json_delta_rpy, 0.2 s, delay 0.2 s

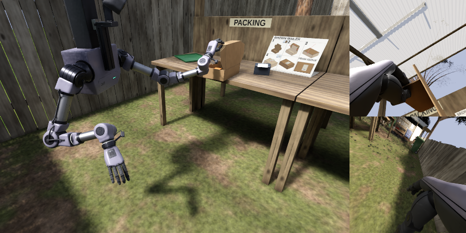R 361 -409 650, 7 0 -100, 74 -67 5, 96, tips 15 -12 123, 26 105 124, 5 106 125, -16 106 122, -40 102 103. L 722 531 1111, 55 83 2, 10 -4 -99, 0, tips 10 -43 123, 21 -54 126, 5 -55 127, -12 -43 56, -28 -40 51. Base. Camera 829 -991 1332, -27 84 -48, 96 29 -3

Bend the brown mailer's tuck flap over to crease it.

{}
